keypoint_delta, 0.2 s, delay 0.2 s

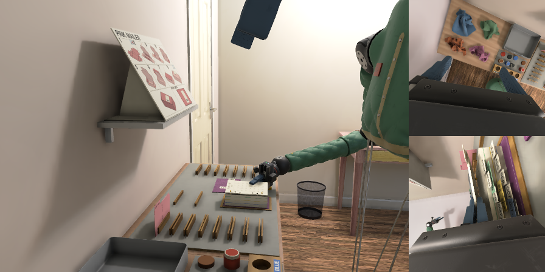R 199 490 1327, -71 17 -68, 4 98 21, 4. L 38 -32 286, -36 93 1, 5 0 100, 110. Base. Camera 573, 0 21 98, 100 1 0

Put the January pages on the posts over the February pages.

R500500501500485497501515503 L500500500 B500500500
